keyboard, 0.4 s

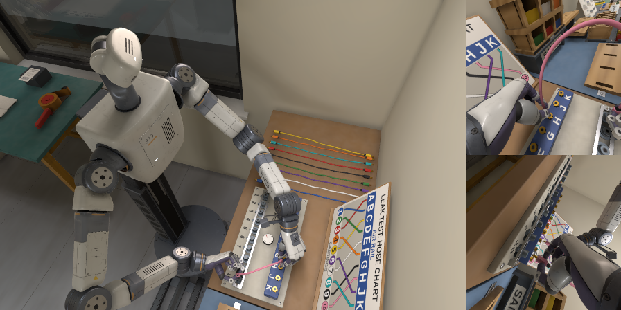R -64 1139 286, 72 28 -64, 66 0 75, 2, tips 21 34 106, 19 57 107, 6 45 62, -10 43 56, -22 42 51. L 82 1099 324, -32 93 -19, -51 0 86, 0, tips 14 -39 125, 16 -55 127, 6 -44 66, -10 -42 58, -21 -41 53. Base. Camera 1203, -7 81 58, 100 8 0

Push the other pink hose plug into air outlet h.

R> a1 f5 s3 x2 L> a2 f3 s2
